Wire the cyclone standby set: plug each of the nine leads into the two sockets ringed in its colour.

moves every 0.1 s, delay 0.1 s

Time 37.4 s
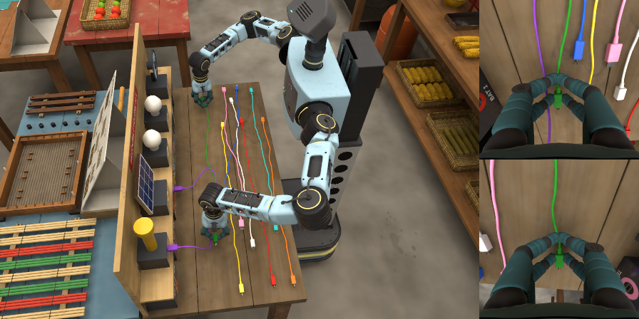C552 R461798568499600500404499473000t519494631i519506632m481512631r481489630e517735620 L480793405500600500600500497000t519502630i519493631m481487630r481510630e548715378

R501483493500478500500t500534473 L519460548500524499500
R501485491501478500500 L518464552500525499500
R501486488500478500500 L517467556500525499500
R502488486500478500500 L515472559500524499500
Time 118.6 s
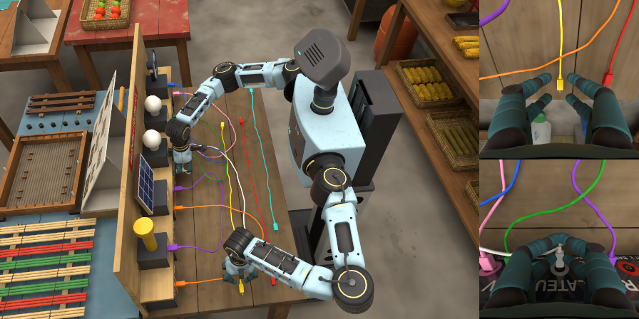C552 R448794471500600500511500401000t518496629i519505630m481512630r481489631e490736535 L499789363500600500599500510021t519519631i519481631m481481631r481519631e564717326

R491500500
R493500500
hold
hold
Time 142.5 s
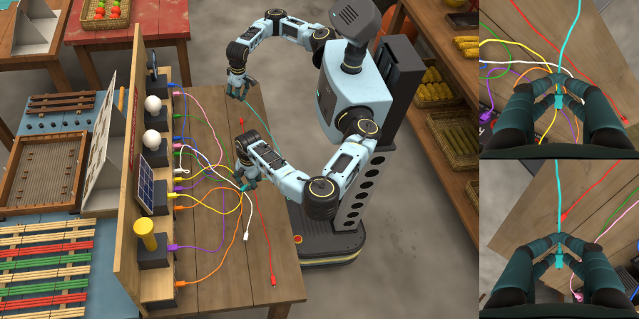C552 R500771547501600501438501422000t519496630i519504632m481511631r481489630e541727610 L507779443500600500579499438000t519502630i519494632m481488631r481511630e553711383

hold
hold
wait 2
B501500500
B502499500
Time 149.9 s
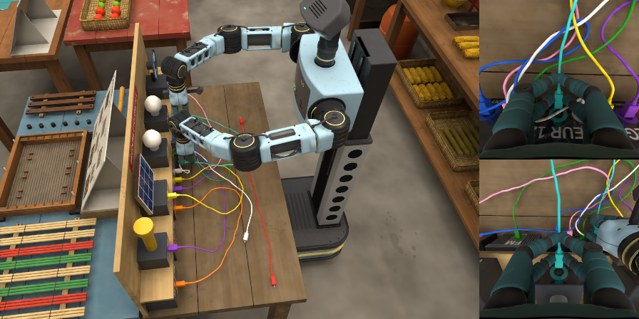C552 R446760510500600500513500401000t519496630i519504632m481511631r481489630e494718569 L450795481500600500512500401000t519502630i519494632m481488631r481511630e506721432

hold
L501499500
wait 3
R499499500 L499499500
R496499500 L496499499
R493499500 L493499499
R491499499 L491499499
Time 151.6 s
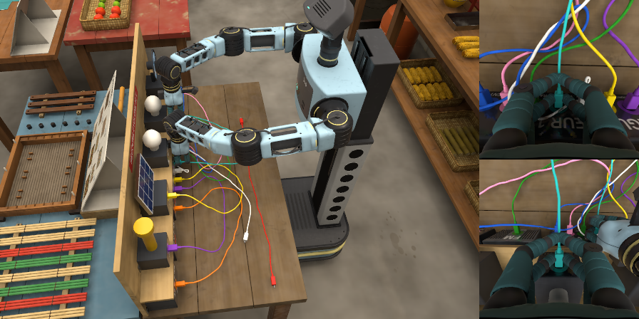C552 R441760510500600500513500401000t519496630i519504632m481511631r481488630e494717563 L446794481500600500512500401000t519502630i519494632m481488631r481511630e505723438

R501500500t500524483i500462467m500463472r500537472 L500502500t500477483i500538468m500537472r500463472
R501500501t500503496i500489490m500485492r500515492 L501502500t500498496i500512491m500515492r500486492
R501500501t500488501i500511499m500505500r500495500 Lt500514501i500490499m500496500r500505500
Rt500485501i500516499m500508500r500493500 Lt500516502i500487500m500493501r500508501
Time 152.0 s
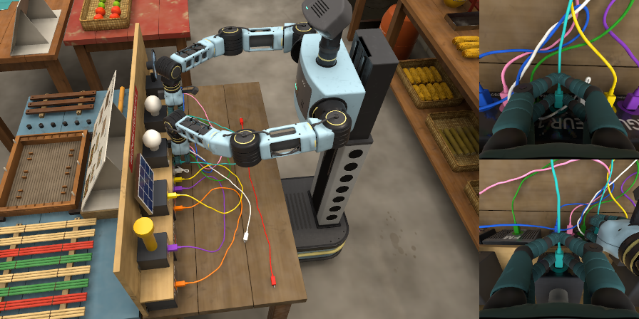C552 R442760510500600500513500401000t519495630i519504631m481512631r481488631e493717565 L446794481500600500512500401000t519504630i519494631m481488631r481512630e505723436

R502499501500501500500t500485502i500517501m500508501r500492501 L501499499500499500500t500516502m500492501r500508501
R510493502500507500500t500493501i500510501 L507491498500496500500t500509501m500493501r500507501
R521486505500513500500t500499500i500503500m500502500r500498500 L515481495500493500500t500502500m500494500r500507501e502486484
R531485509500519500500i500499500 L521472487500489500500t500498500m500496500
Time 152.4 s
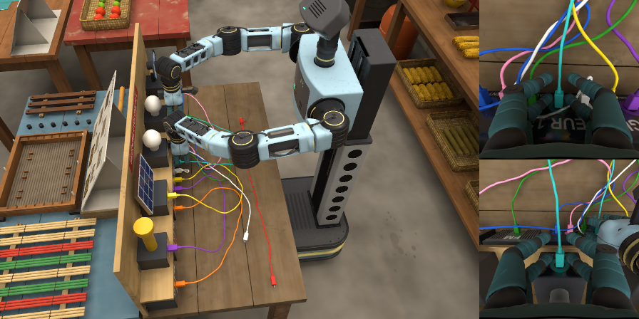C552 R442760510500600500511500401024t519479631i519520631m481519631r481481631e493717566 L445794481500600500514500401022t519521631i519483631m481481631r481517631e505722434

R536490512500521500500m500499500r500501500 L524467478500485500500
R537498515500522500500t500501500 L526466468500483499500m500501500r500500501
R536503516500523499500e505509530 L527467461500481499500m500503500r500497500
R536508518500523499500e507510531 L529471456500481499500e524484455
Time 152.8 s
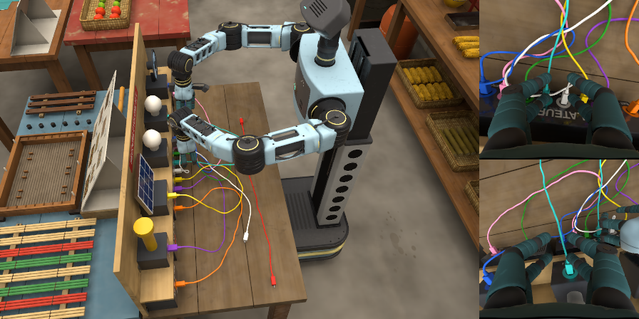C552 R453756514499600500488500401022t519481631i519519631m481519631r481481631e494718576 L453784474499600500529500404021t519519631i519481631m481478631r481522631e509715423

R536511518500523499500e508504531 L531475454500480499500e529485455
R535513518500523499500e509500531 L534480454500480499500e533486456
R534516518500523499500e510500530 L538485456500480499500
R533518517500523499500e510507525 L542490458500480499500
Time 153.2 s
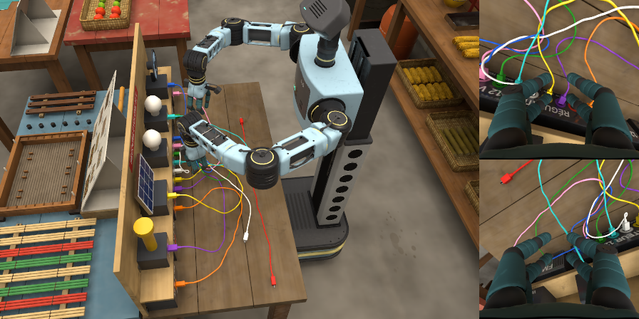C552 R464760519498600500461500408022t519481631i519519631m481519631r481481631e497720587 L462775459499600500550501413021t519519631i519481631m481481631r481519631e518710406

R532520516500523499500e511510524 L545494459500480499500
R532520515500523499500 L547498460500480499500
R533520515500522499500 L548502461500480499500
R533520514500522499500 L548505462500480499500
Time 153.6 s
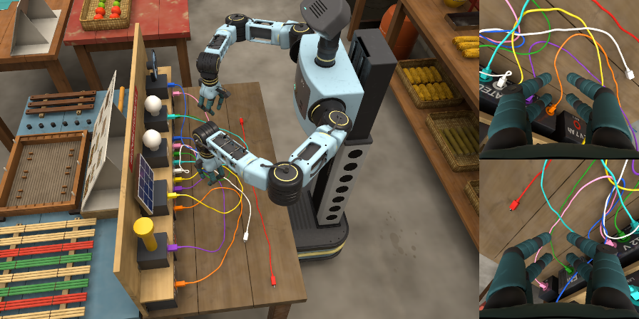C552 R475766525499600500438499422022t519481631i519519631m481519631r481481631e501723596 L477773444499600501569501427021t519519631i519481631m481481631r481519631e533709392

R533519514500522499500 L547508461500480499500
R533520514500523499500 L544511460500480498500
R533520514500523500500 L541514458500480498500
R532521514500523500500 L537517457499480499500
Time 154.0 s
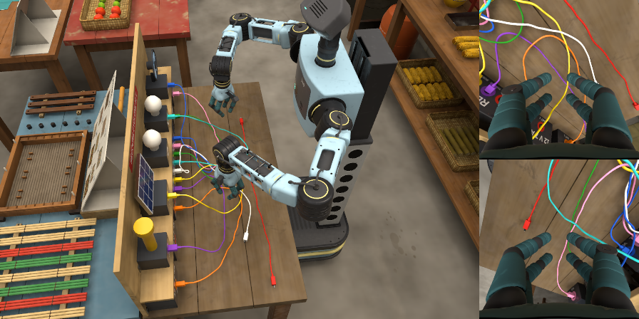C552 R487773529499600500419500441022t519481631i519519631m481519631r481481631e506726603 L492775431499600501584502445021t519519631i519481631m481481631r481519631e552712382

R531521513500522500500 L533519457499481499500
R531522513499522499500 L527520460499483499500
R529523512499522499500 L521521466500485499500
R524523511500520499500 L515521476500488499500
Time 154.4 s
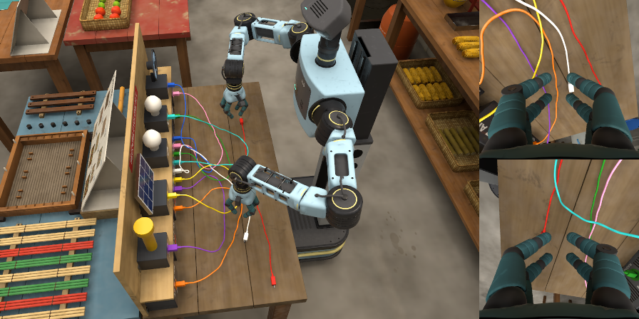C552 R497781533499600500407499464022t519481631i519519631m481519631r481481631e511730608 L503781416499600501594501465021t519519631i519481631m481481631r481519631e570716379

R518521508500516500500 L509519484499491500500
R511515505500510500500 L505513492499494500500
R505507503500505500500
hold
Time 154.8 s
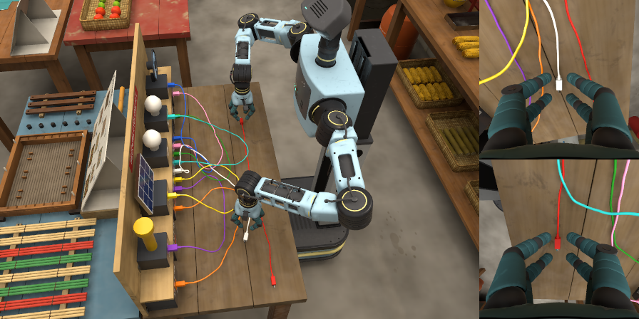C552 R504788536499600500401499484022t519481631i519519631m481519631r481481631e515733612 L507788409500600500597500477021t519519631i519481631m481481631r481519631e576717379

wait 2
R500500500
hold
L500499502
hold
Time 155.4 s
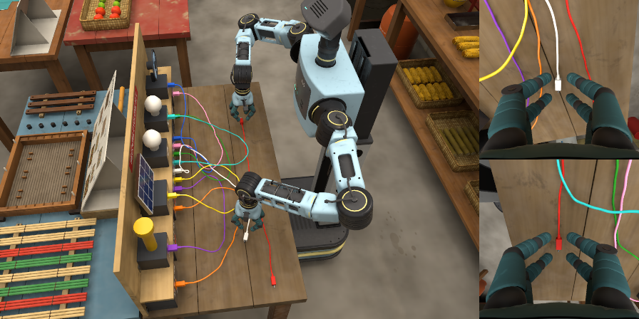C552 R504789536500600500401500486022t519481631i519519631m481519631r481481631e515733612 L507789408500600500598500478021t519519631i519481631m481481631r481519631e576717379

hold
hold
L500513501
L499525500
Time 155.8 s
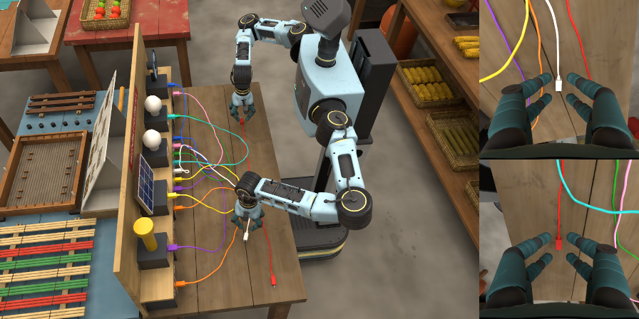C552 R504789536500600500401500486022t519481631i519519631m481519631r481481631e515733612 L507789409500600500598500478021t519519631i519481631m481481631r481519631e575717379

L499532500
L500530500t500494500i500505500m500505500r500494500
L501523500
L501515501t500494500i500505500m500505500r500494500
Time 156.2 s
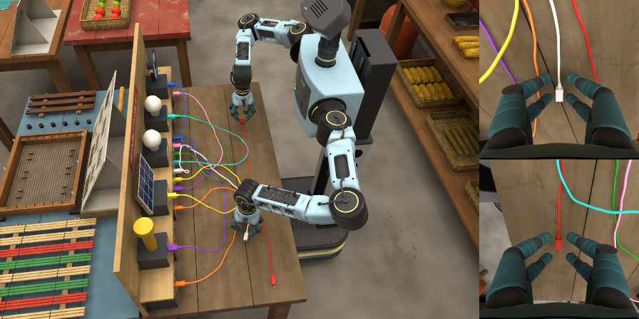C552 R504789536500600500401500486022t519481631i519519631m481519631r481481631e515733612 L506799409500600500598500478017t519516631i519483631m481483631r481517631e572718379

L501508501t500494500i500505500m500505500r500494500
Lt500494500i500505500m500505500r500494500
Lt500494500i500505500m500501500r500499500
Lt500494500i500505500r500500499
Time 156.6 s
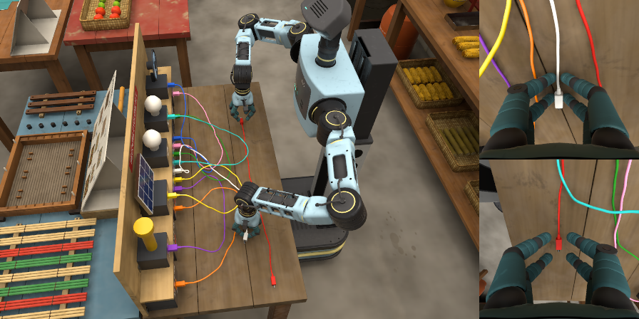C552 R504789536500600500401500486022t519481631i519519631m481519631r481481631e515733612 L506802409500600500598500478004t519509631i519489631m481486632r481513632e571718379

Lt500494500i500505500m500500499
Lt500494499i500506499
Lt500494499i500507499
Li500508499
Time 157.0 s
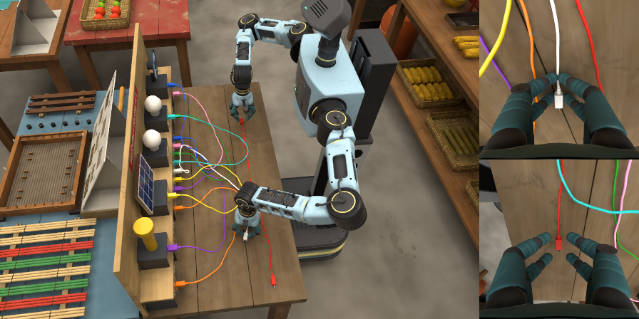C552 R504789536500600500401500486022t519481631i519519631m481519631r481481631e515733612 L506802409500600500598500478000t519505632i519490632m481485631r481514631e571718379

Lt500484492i500523488m500521491r500479491
Lt500471480i500540469m500539474r500461474
L501501500t500463469i500549450m500548458r500452457
Li500548451
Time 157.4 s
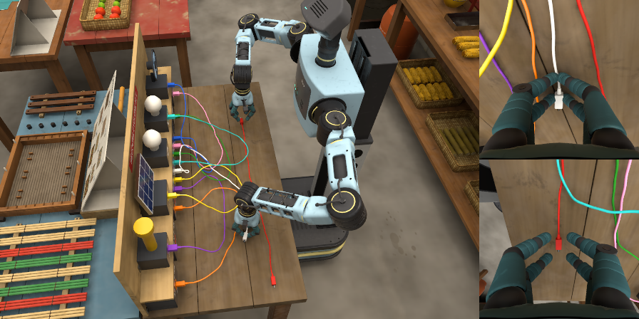C552 R504789536500600500401500486022t519481631i519519631m481519631r481481631e515733612 L506802409500600500598500478000t519504632i519492632m481488630r481512631e571718379

hold
L501498501
L500488504500505500500t500465471
L497475509500510500500
L492464518500516500500
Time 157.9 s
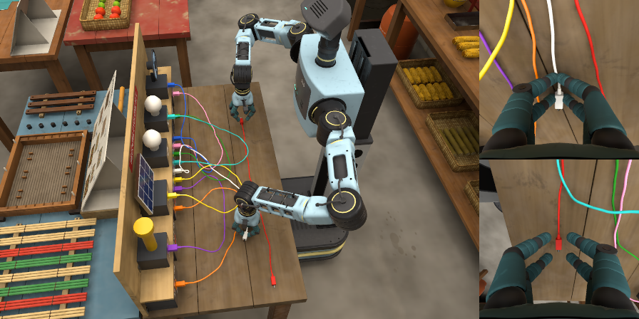C552 R504789536500600500401500486022t519481631i519519631m481519631r481481631e515733612 L506800409500600500597500476000t518503631i519492632m481489630r481511631e571718379

L487458527499519500500
L483457536499522500500
Re500500501 L480458541500523500500e463490504
L478461545500523500500e457487506
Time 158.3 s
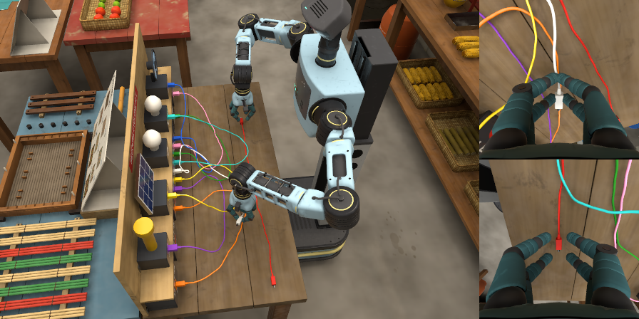C552 R504789536500600500401500486022t519481631i519519631m481519631r481481631e515733612 L501786418500600500589500454000t518503631i519492632m481489630r481511631e567717379

L477464546500523500500e453484510
L476467548500523500500i500547452
L474469548501524500500
L471472548501523500500
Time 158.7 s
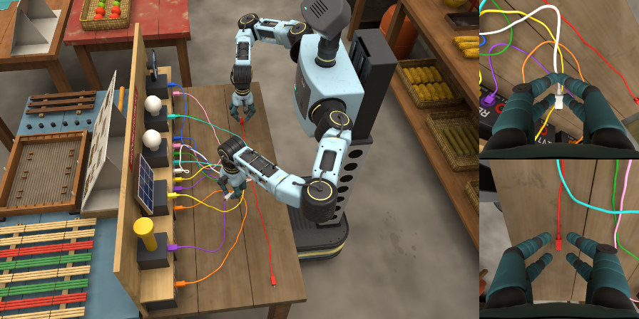C552 R504789536500600500401500486022t519481631i519519631m481519631r481481631e515733612 L493774434500600499573500432000t518503631i519492632m481489630r481511631e552712382

L468475548501523500500
L465480547500523500500
L462483546500524500500e451488537
L459485545500523501500e454488541
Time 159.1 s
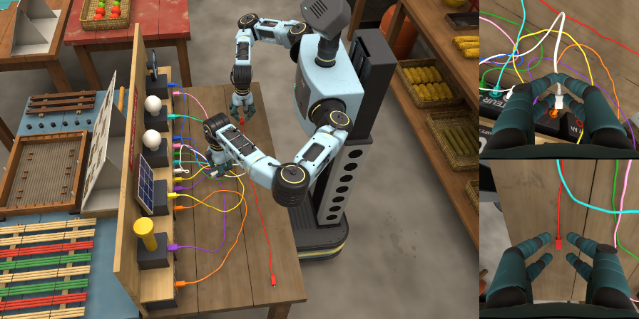C552 R504789536500600500401500486022t519481631i519519631m481519631r481481631e515733612 L482766451501600499551499414000t518503631i519492632m481489630r481511631e534707391

L457486542501523501500
L457488536501522501500
L458491529501520501500
L463495519500516501500
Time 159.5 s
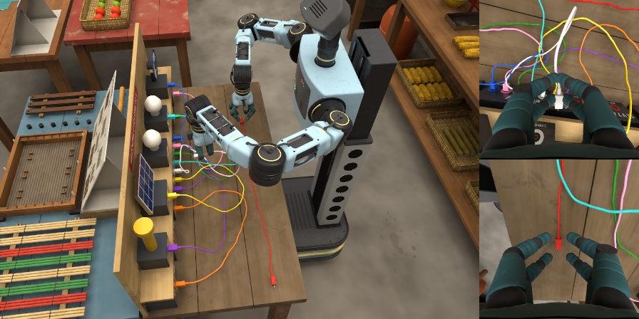C552 R504789536500600500401500486022t519481631i519519631m481519631r481481631e515733612 L468761465501600500526499404000t518503631i519492632m481489630r481511631e519704406

L470498511500512501500
L481500504500508501500
hold
hold
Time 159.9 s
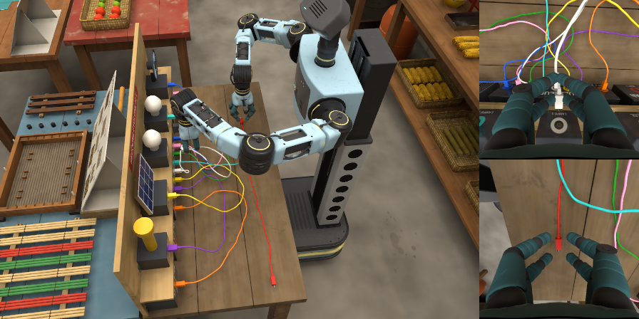C552 R504789536500600500401500486022t519481631i519519631m481519631r481481631e515733612 L458761470501600500512500401000t518503631i519492632m481489630r481511631e513705416

hold
L501500499500499501500
hold
hold
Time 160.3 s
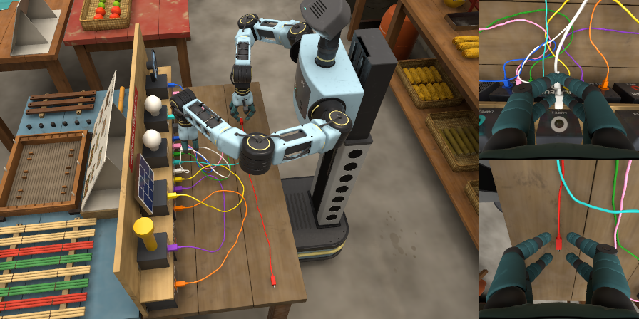C552 R504789536500600500401500486022t519481631i519519631m481519631r481481631e515733612 L457761469500600500512500401000t518503631i519492632m481489630r481511631e513705416

L493499497
L484498495501501501500
L480499495
L482499497
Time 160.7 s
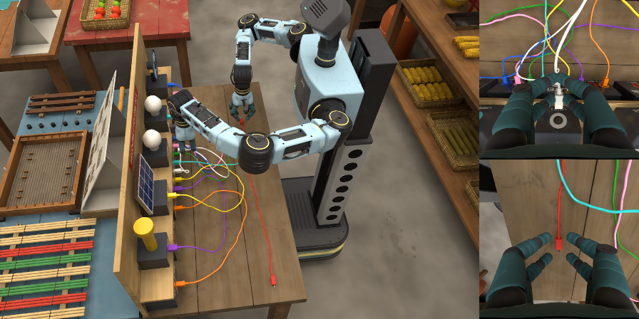C552 R504789536500600500401500486022t519481631i519519631m481519631r481481631e515733612 L454760468500600500512500401000t518503631i519492632m481489630r481511631e512705417

L487500498
L491499499
L492499499
L491499499
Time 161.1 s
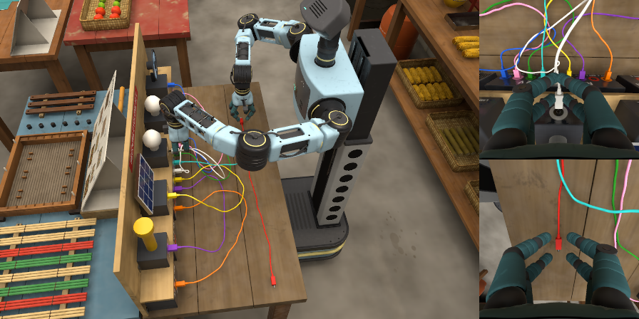C552 R504789536500600500401500486022t519481631i519519631m481519631r481481631e515733612 L449761468500600501511501401000t518503631i519492632m481489630r481511631e510706420

L491499498
L490499498
L490500498
L490500499
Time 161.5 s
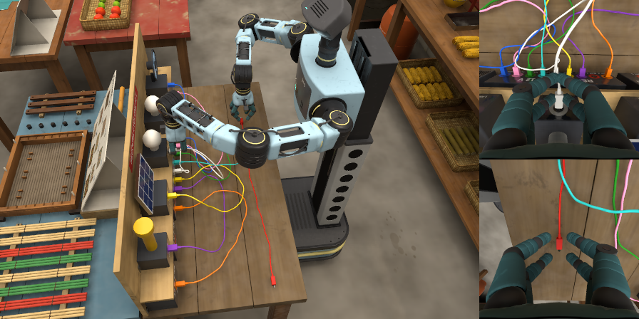C552 R505788536499600500401499486022t519481631i519519631m481519631r481481631e515733612 L447760468500600501511501401000t518503631i519492632m481489630r481511631e509706423

hold
Lm500545459
hold
hold
L498501499t500469475i500544458m500543464r500456463e501495499
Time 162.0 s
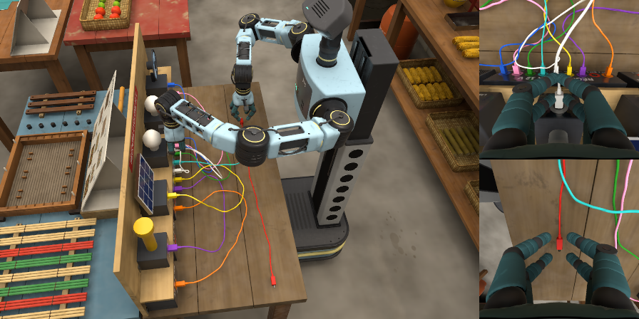C552 R505788536499600500401499486022t519481631i519519631m481519631r481481631e515734612 L446760468500600501511501401000t518503631i519492632m481489630r481512631e509707424

L501501499t500485488i500527480m500527483r500472482e502496496
Lt500507498i500500496m500503498r500497497
R500500500 L501501499t500515500i500489499m500493500r500507500
Lt500516501i500486501m500492501r500508501
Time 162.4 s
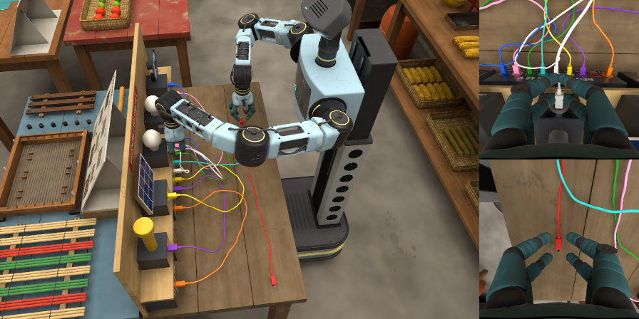C552 R504789536500600500401500486022t519481631i519519631m481519631r481481631e515733612 L446760468500600501512501401000t519507630i519492630m481488630r481513630e509705423

L503499499t500514502m500492501r500507501
L512492497t500505501i500494501m500496501r500504501
L522484493500499500500t500499500i500499500m500499500r500501500
L534481482500494500500r500499500
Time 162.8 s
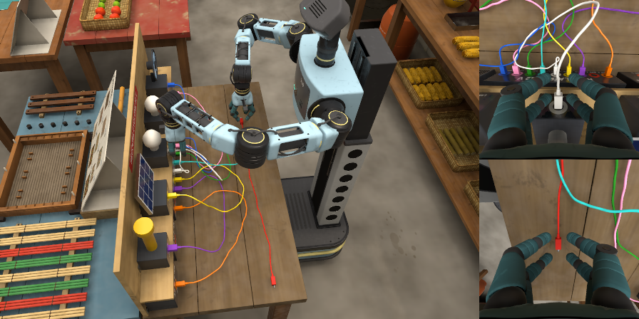C552 R504789537500600500401500486022t519481631i519519631m481519631r481481631e515733612 L447759467499600501512501401025t519521631i519480631m481480631r481520631e510705422

L541483471500487499500m500501500
L547489461500481499500e534494452
L549494454500478499500e540496451
L550499450500477499500
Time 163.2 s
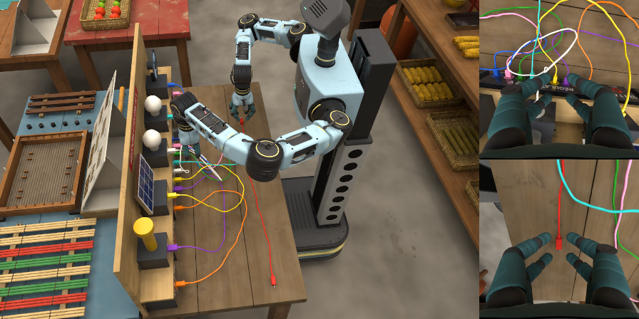C552 R504789536500600500401500486022t519481631i519519631m481519631r481481631e515733612 L461754457499600500526501404022t519519631i519481631m481481631r481519631e518702409

L549502448500476499500
L547505447500475499500
L544508445500475499500
L542513444500476499500
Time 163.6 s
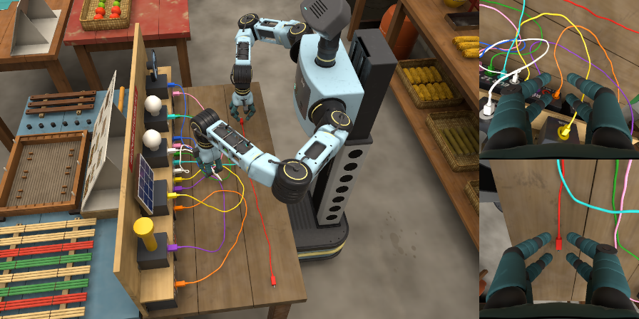C552 R504789536500600500401500486022t519481631i519519631m481519631r481481631e515733612 L477755439498600500552501415022t519519631i519481631m481481631r481519631e534704392

L540517444500476498500
L540520445500476498500
L539522446500475499500
L539524446500475499500
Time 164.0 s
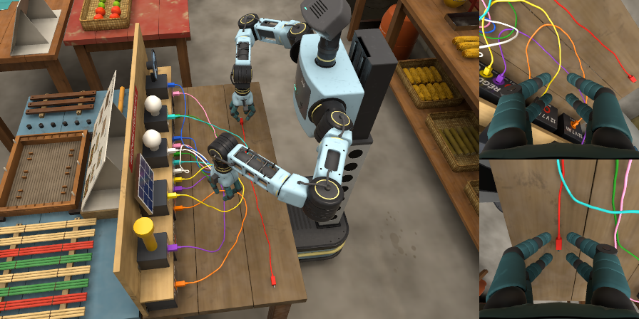C552 R504789536500600500401500486022t519481631i519519631m481519631r481481631e515733612 L490761420499600501574501433022t519519631i519481631m481481631r481519631e554710382

L540524446499475499500
L540524447499476499500
L540524447499476499500
L540525448499476499500e551514507
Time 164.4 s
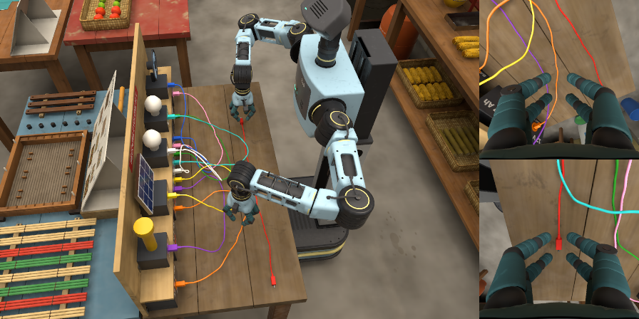C552 R504789536500600500401500486022t519481631i519519631m481519631r481481631e515733612 L503769401499600501590501457022t519519631i519481631m481481631r481519631e574716379

Re499497500 L540525448499476500500e546514509
L539526450500476500500e540512511
L538526451500477500500e536509512
L535526456499479499500
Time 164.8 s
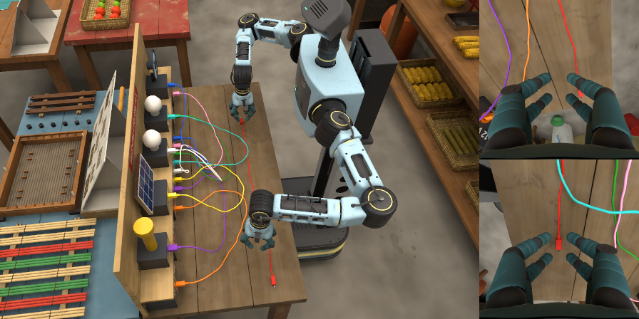C552 R504788536500600500401500486022t519481631i519519631m481519631r481481631e515733612 L516778383499600501599501484022t519519631i519481631m481481631r481519631e591720382

L530524463499481499500
L522521473499485499500
L515518482499489500500
L509512490499494500500
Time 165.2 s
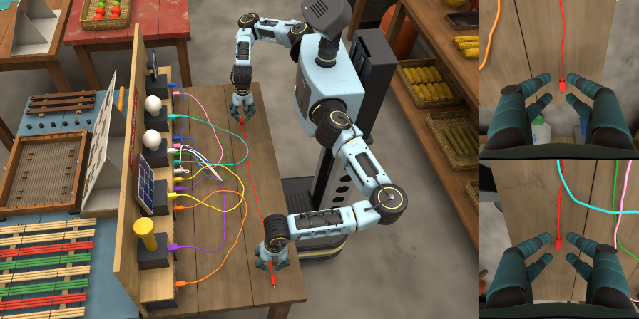C552 R504789536500600500401500486022t519481631i519519631m481519631r481481631e515733612 L525787371500600501600500505022t519519631i519481631m481481631r481519631e599722385

hold
hold
hold
hold
R501513501500502500500 L500511502
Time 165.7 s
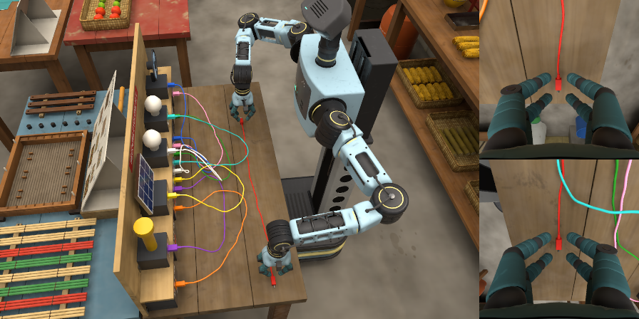C552 R504789536500600500401500486022t519481631i519519631m481519631r481481631e515733612 L526789369500600500600500509022t519519631i519481631m481481631r481519631e600721385

R501526501500503500500 L499522502500501500500
R501533502 L499530502
R500530501t500505500i500495500m500495500r500505500 L500528502t500495500i500505500m500505500r500495500e492503497
R501523501499500500500 L501522502
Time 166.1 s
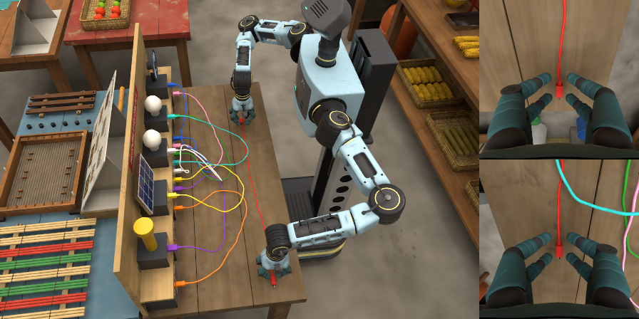C552 R504797536500600501401500488021t519481631i519519631m481519631r481481631e515735611 L526797369500600500600500508022t519519631i519481631m481481631r481519631e598721384

R501516501t500505500m500495500r500505500 L501515501t500495500i500505500m500505500r500495500
R501509501t500505500i500495500m500495500r500505500 L501508501t500495500i500505500m500505500r500495500
Rt500505500i500495500m500495500r500505500 Lt500495500i500505500m500505500r500495500
Rt500505500m500499500r500501500 Lt500495500i500505500m500501500r500499500
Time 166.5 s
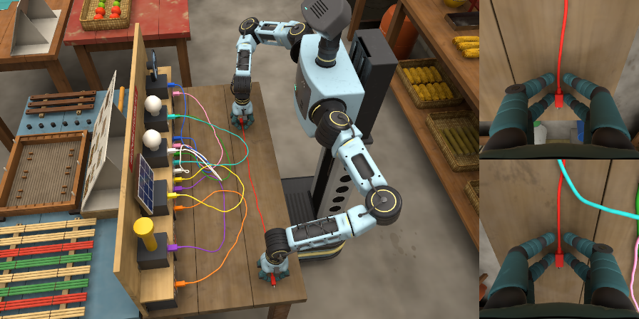C552 R504802536500600500401500488009t519488631i519513631m481514632r481486631e516738611 L526802369500600500600500508009t519512631i519487631m481486631r481514631e597722384

Rt500505500i500495500r500499500 Lt500495500i500505500r500500499
Rt500505500i500495500m500500499 Lt500495500i500505500m500500499r500500499
Rt500505500 Lt500495500i500505500
Rt500506500i500495500 Lt500495500i500505500
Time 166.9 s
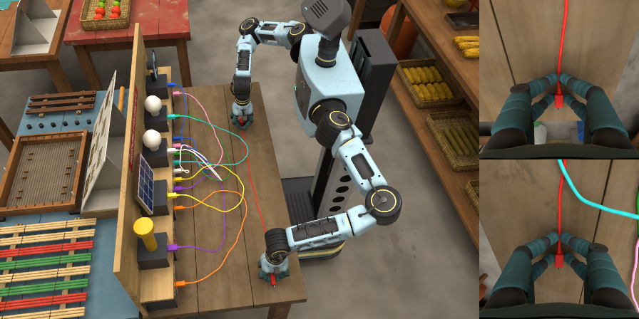C552 R504802536500600500401500488000t519493632i519509631m481514631r481486632e517738611 L526802369500600500600500508000t519507631i519491631m481486631r481514631e597722384

Rt500507500i500494500 Lt500494500i500506500
Rt500506499i500493499 Lt500494499i500507499
Rt500505498i500495498m500498500r500503499 Li500509499
Rt500519489i500474485m500477489r500524489 Lt500482490i500525486m500522490r500479490
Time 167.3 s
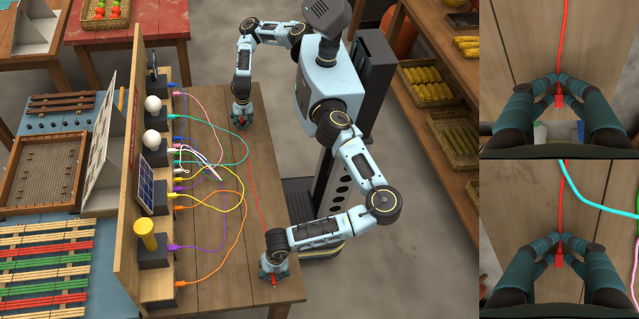C552 R504802536500600500401500488000t519494633i519509633m481514631r481485632e517738611 L526802369500600500600500508000t519506633i519491633m481486631r481514631e597722384

Rt500531478i500458466m500460473r500541472 Lt500470479i500541467m500539474r500461474
Rt500538468i500451449m500453457r500547457 Lt500463468i500549448m500547458r500453458
Rt500537470i500451451m500453458 L501500501499500500500t500464470i500549449
hold
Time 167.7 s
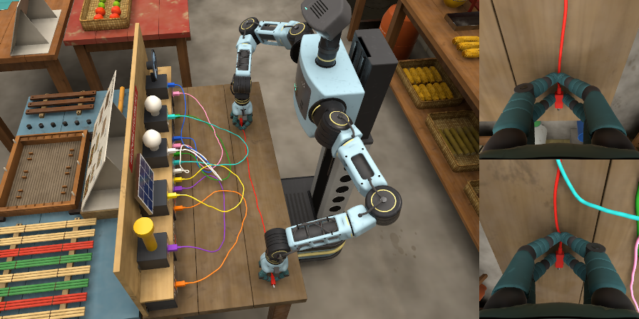C552 R504802536500600500401500488000t519496632i519508632m481512631r481489630e517738611 L526802369500600501600500508000t519503631i519493633m481488630r481511630e597722384

R502499501r500545458 L501499501
R502490499500495500500 L500490503500504500500
R502480496500489500500 L499479506500510500500
R503471490500483500500 L496467514500515500500
